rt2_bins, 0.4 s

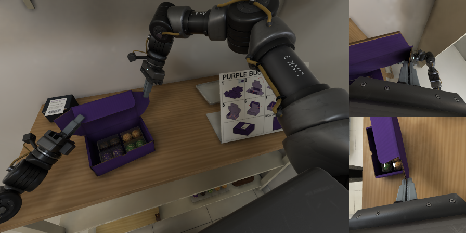R 642 -130 188, -3 40 -91, 100 9 0, 2. L 580 113 201, 53 -80 27, -51 -5 86, 2. Base. Head -24 46. Camera 125 -32 584, 63 -28 -72, -40 -91 0

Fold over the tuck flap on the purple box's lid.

0 128 128 128 128 128 128 255 124 127 142 119 215 127 184 128 128 128 128 128
